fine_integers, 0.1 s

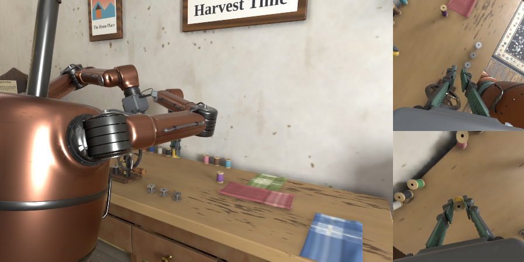R 712 -15 79, 3 -2 -100, -40 -92 0, 29. L 442 -79 184, 9 -32 -94, -97 -26 0, 16. Camera -314 -763 407, 84 51 -18, 52 -85 2
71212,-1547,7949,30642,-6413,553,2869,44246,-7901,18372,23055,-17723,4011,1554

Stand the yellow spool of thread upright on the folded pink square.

71111,-2099,8156,30643,-6414,555,1872,44237,-7911,18379,23054,-17722,4014,1556
